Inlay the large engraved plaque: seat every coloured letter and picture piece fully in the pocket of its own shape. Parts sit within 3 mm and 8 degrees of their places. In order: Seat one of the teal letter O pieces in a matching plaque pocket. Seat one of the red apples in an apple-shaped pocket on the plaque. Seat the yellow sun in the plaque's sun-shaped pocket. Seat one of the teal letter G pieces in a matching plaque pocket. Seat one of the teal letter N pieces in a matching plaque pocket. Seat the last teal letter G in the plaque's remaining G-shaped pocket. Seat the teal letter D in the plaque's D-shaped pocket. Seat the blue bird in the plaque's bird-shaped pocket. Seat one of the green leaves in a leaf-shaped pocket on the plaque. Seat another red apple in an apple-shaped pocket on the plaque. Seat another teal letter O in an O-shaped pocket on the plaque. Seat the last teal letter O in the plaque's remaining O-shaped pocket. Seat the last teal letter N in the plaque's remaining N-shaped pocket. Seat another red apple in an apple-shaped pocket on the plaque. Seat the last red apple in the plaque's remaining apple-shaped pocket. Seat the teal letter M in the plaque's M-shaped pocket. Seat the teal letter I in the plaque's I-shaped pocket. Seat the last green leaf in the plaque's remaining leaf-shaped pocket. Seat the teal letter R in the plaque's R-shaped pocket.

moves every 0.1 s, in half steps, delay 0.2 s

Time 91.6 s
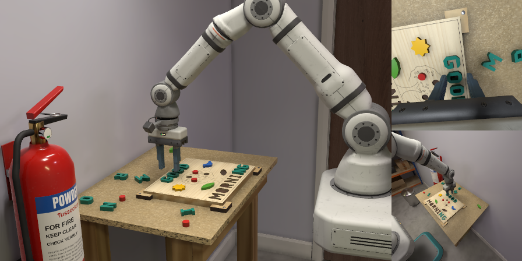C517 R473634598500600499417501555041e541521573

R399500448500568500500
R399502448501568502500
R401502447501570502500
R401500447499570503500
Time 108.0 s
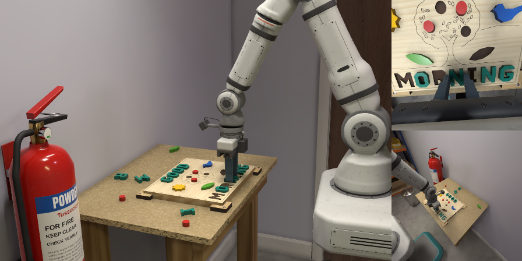C517 R523641588500600500542500591028e567504569

hold
R500502500500500500510
R500502500500500500506
hold
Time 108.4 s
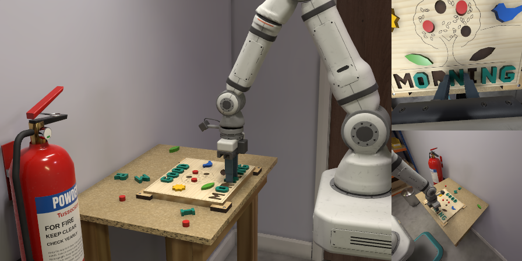C517 R523642588500600500542500591028e567504569

hold
R502492499
R500476500
R492464486500496500500
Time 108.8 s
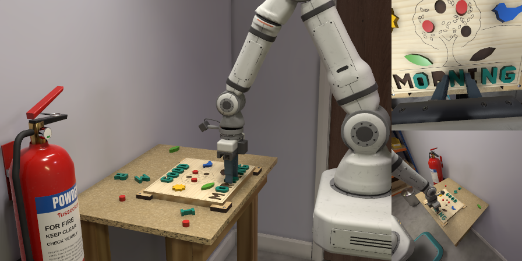C517 R523642588500600500542500591034e567504569

R475460456500488500500
R458468429500482500500
R449484413500478500500
R447496407500476500500
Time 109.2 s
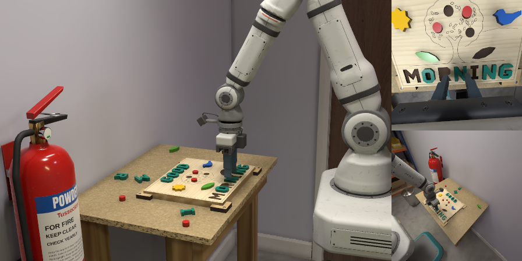C517 R520635582500600500537500593034e571502563

R445500404498476501500
R445500402498476501500
R445502404498476501500
R445502404498476501500
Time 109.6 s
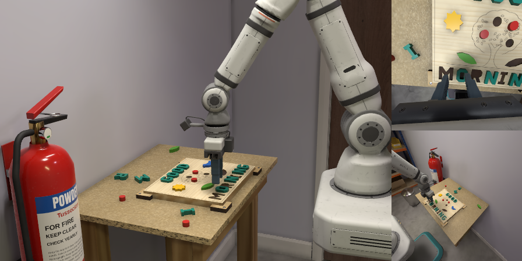C517 R509634563500600500521500598034e565504556

R445502404498474501500
R446502406498476501500
R448508409500478500500
R457516425500482500500
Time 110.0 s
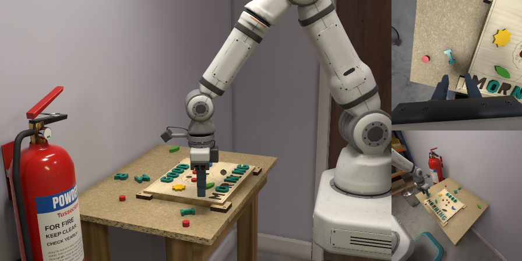C517 R497634543500600500503500600034e558507547

R472522451498486501500
R488522477
R497512493
hold
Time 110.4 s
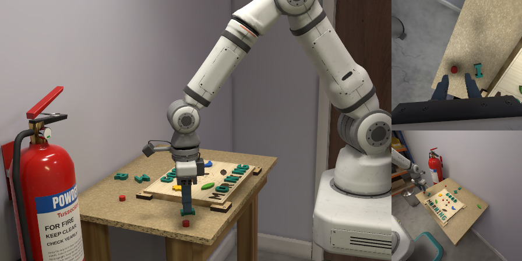C517 R490637531500600500492500600034e552511542

R500498500500500500500
hold
hold
R500514500500500500495
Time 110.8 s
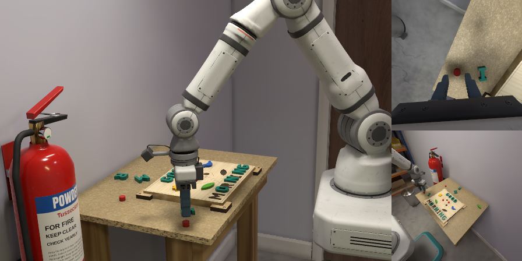C517 R490638530500600500492500600034e551512542

R503528501
R503536501
R501532502
R501520502
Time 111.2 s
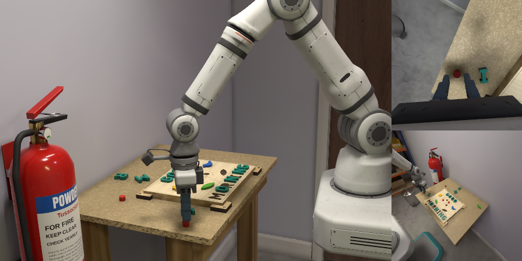C517 R490643530500600500492500600029e548514541

hold
hold
hold
hold
hold
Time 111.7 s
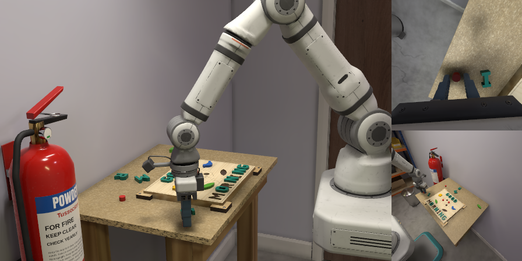C517 R490645530500600500492500600029e547515541

R500500500500500500471
hold
hold
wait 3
R500492500
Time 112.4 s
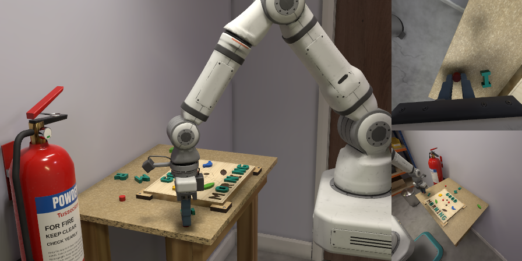C517 R490645530500600500492500600017e547515541

R500476500
R504458514500498500500
R509444540500496500500
R515450570500494500500
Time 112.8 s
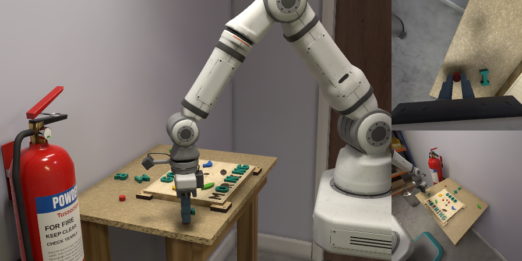C517 R490642530500600500491500600017e548514541

R520470592500490500500
R520490602500488500500
R522498606502490499500
R523500608502490499500
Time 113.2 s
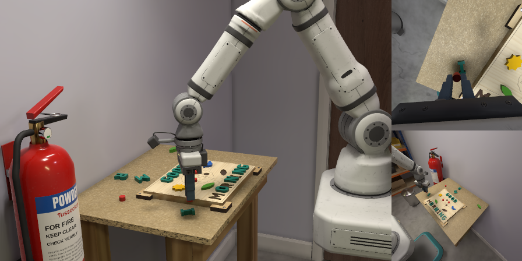C517 R493634548500600499485501599017e556508550

R523500608502488499500
R523500608502488499500
R524500605502490499500
R524500605502490499500
